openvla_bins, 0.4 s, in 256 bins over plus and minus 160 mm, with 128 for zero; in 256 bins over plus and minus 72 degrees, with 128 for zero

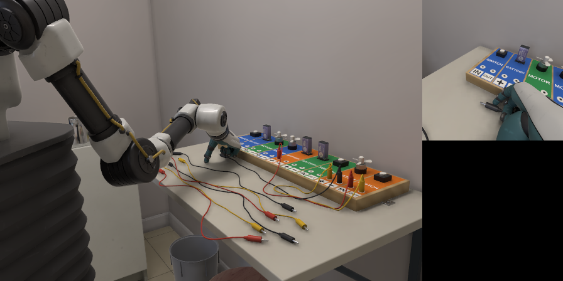R 22 51 1221, -27 75 61, 76 -22 61, 50, tips 16 3 124, 15 91 125, 6 44 75, -10 40 66, -21 39 60. Base. Camera 1261, -5 -96 -28

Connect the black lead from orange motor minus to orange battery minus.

127 131 130 128 128 128 111 127 132 123 128 123 122 128 128 128 128 128 128 128 128 128 128 128 128
